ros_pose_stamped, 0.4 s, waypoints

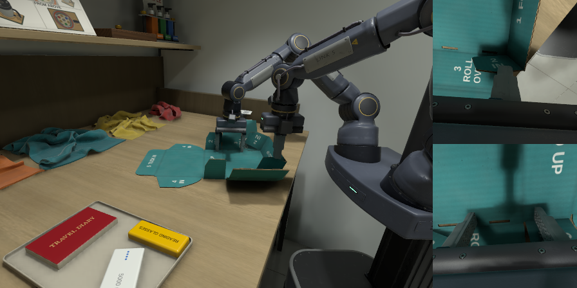R 558 -158 15, 0 0 -100, 100 2 0, 86. L 434 56 91, 0 0 -100, -100 -3 0, 0. Base. Camera 636 689 363, -3 -93 -36, -100 2 4
right_pose: {position: {x: 0.5579, y: -0.1582, z: 0.0148}, orientation: {x: 0.700, y: 0.714, z: 0.000, w: 0.000}}
right_gripper: {position: 0.0855}
left_pose: {position: {x: 0.4343, y: 0.0557, z: 0.0905}, orientation: {x: 0.719, y: -0.695, z: -0.002, w: 0.001}}
left_gripper: {position: 0.0000}
base: {forward: 0.0000, left: 0.0000, turn_left: 0.000}

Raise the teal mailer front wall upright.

right_pose: {position: {x: 0.5569, y: -0.1586, z: 0.0023}, orientation: {x: 0.694, y: 0.720, z: 0.000, w: 0.000}}
left_pose: {position: {x: 0.4450, y: 0.0561, z: 0.0871}, orientation: {x: 0.719, y: -0.695, z: 0.000, w: -0.001}}
left_gripper: {position: 0.0004}
base: {forward: 0.0001, left: 0.0001, turn_left: 0.000}
